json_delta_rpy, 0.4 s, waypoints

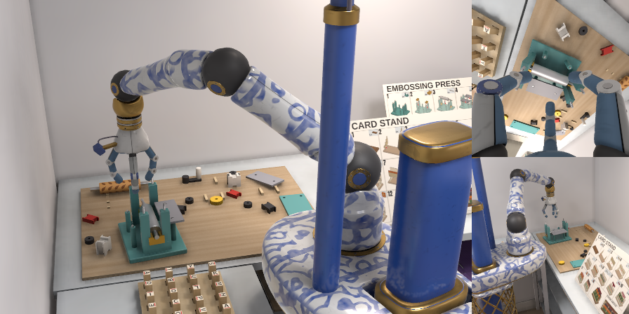R 491 340 202, 1 1 -100, 96 -29 0, 66, tips 0 -42 145, 35 21 145, -36 20 145. Base. Camera -885 794 935, 80 -43 -43, -48 -88 -1

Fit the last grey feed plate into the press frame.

{"arm": {"position": {"x": 35.2, "y": -88.0, "z": 7.7}, "rotation": {"roll": -0.7, "pitch": -0.3, "yaw": -27.7}, "grip": 0.49, "thumb": {"thumb_x": 0.0, "thumb_y": -1.0, "thumb_z": -0.4}, "index": {"index_x": 1.6, "index_y": 0.8, "index_z": 0.1}, "middle": {"middle_x": -1.7, "middle_y": 0.8, "middle_z": 0.1}}, "base": {"forward": -0.1, "left": 0.1, "turn_left": 0.0}}
